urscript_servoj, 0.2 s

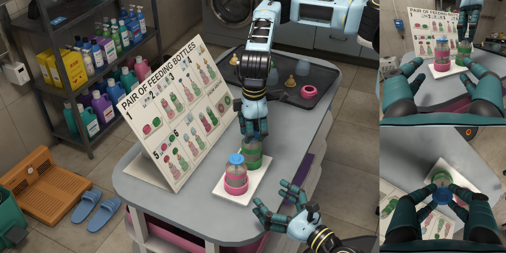R joints 91 46 -95 112 89 -86 -24, 432 -146 124, 0 0 -100, 0 100 0, 20, tips 19 -18 131, 19 18 131, -19 18 131, -19 -18 130. L joints 9 50 -48 107 -10 23 138, 436 45 79, 46 -89 1, -89 -46 0, 72, tips 19 44 131, 19 -44 131, -19 -44 131, -19 44 131. Torso joints 748. Base. Camera 680 620 832, -8 -76 -64, -98 16 -7
servoj([1.5933, 0.7975, -1.6608, 1.9552, 1.5555, -1.4953, -0.4123]) # right
rq_move(210) # right
set_thumb([0.019, -0.018, 0.131]) # right
set_index([0.019, 0.018, 0.131]) # right
set_middle([-0.019, 0.018, 0.131]) # right
set_ring([-0.019, -0.018, 0.130]) # right
servoj([0.1497, 0.8688, -0.8447, 1.8656, -0.1826, 0.4045, 2.4006]) # left
rq_move(91) # left
set_thumb([0.019, 0.044, 0.131]) # left
set_index([0.019, -0.044, 0.131]) # left
set_middle([-0.019, -0.044, 0.131]) # left
set_ring([-0.019, 0.044, 0.131]) # left
set_torso([0.748])
set_base([0.000, 0.000, 0.0000])

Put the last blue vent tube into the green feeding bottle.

servoj([1.5927, 0.7975, -1.6607, 1.9546, 1.5561, -1.4944, -0.4135]) # right
rq_move(205) # right
set_thumb([0.019, -0.020, 0.130]) # right
set_index([0.019, 0.020, 0.131]) # right
set_middle([-0.019, 0.019, 0.131]) # right
set_ring([-0.019, -0.019, 0.131]) # right
servoj([0.1509, 0.8692, -0.8453, 1.8660, -0.1829, 0.4036, 2.4014]) # left
rq_move(89) # left
set_thumb([0.019, 0.045, 0.131]) # left
set_base([0.000, 0.000, 0.0001])
